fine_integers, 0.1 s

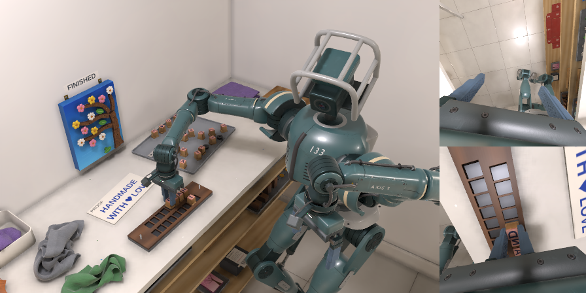R 485 -270 856, 0 0 -100, 42 -91 0, 21. L 369 348 1164, 0 0 -100, 0 -100 0, 110. Base. Camera 866 832 1927, -38 -71 -59, -88 48 -1
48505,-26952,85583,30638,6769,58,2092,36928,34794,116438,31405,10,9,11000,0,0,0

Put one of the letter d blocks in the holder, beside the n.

48451,-27036,84583,30632,6771,63,1283,36921,34793,116443,31406,10,10,11000,-18,0,-1
